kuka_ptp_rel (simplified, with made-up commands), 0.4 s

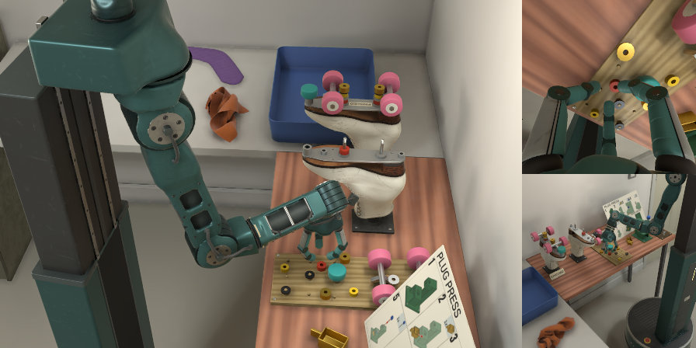R joints -35 6 95 37 -88 111, 335 260 57, 0 0 -100, 29 -96 0, 32, tips 0 -24 152, 21 12 152, -21 12 152. Torso joints 751. Base. Camera 466 -884 1261, -18 75 -64, 98 22 -2

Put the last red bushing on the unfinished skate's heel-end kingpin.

PTP_REL {A1 1.38, A2 3.25, A3 -4.57, A4 2.46, A5 -10.27, A6 -14.58}
GRIP(32.0)
